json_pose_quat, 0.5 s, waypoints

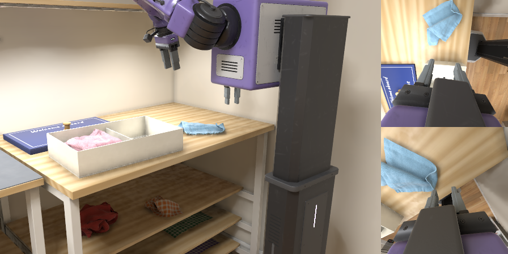R 419 -227 132, 0 -1 -100, -34 -94 1, 35. L 477 55 296, -1 -24 -97, -100 5 0, 50. Base. Camera -699 906 455, 75 -60 -27, -62 -78 1
{"right": {"position": [0.419, -0.227, 0.132], "rotation": [0.004, 0.985, -0.173, -0.001], "gripper": 0.035}, "left": {"position": [0.477, 0.055, 0.296], "rotation": [0.089, 0.684, -0.720, 0.083], "gripper": 0.050}, "base": [0.000, 0.000, 0.000]}

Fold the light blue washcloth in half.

{"right": {"position": [0.433, -0.200, 0.132], "rotation": [0.001, 0.990, -0.143, -0.003]}, "left": {"position": [0.476, 0.063, 0.296], "rotation": [0.088, 0.688, -0.715, 0.083]}, "base": [0.000, 0.000, -0.039]}
